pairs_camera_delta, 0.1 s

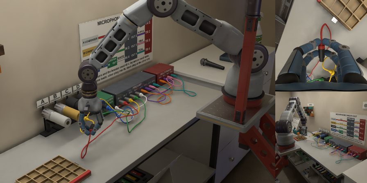R -189 157 1467, 0 93 36, -100 -1 2, 1, tips 19 -8 146, 18 10 147, -18 15 146, -18 -13 146. Base. Camera 866, 0 -91 -41

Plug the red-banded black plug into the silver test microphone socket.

position x=-18 y=-4 z=+14 rotation rx=+0.2 ry=-26.0 rz=-11.8 grip=-1 thumb thumb_x=+0 thumb_y=+21 thumb_z=-12 index index_x=+0 index_y=-31 index_z=-19 middle middle_x=+0 middle_y=-33 middle_z=-18 ring ring_x=+0 ring_y=+32 ring_z=-18
